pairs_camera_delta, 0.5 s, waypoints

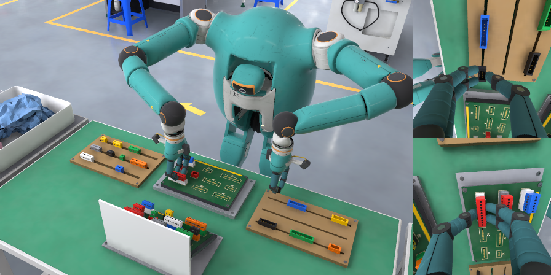R -92 115 1236, 1 78 63, 45 -57 69, 13, tips 0 -16 145, 12 13 147, -12 14 147. L 215 150 1182, 1 79 62, -45 55 -70, 10, tips 0 13 145, 12 -14 147, -12 -13 147. Base. Camera 880, 2 -81 -58

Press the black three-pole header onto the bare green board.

R: position x=-30 y=-32 z=+0 rotation rx=+0.3 ry=+4.1 rz=+3.5 grip=+15 thumb thumb_x=+0 thumb_y=-7 thumb_z=+0 index index_x=+0 index_y=+7 index_z=+0 middle middle_x=+0 middle_y=+7 middle_z=+0 | L: position x=-92 y=-56 z=+23 rotation rx=+0.7 ry=+0.2 rz=-0.1 grip=-10 thumb thumb_x=+0 thumb_y=-17 thumb_z=-7 index index_x=+0 index_y=+12 index_z=-5 middle middle_x=+0 middle_y=+13 middle_z=-5 | base forward=+0 left=+0 turn_left=+0.0
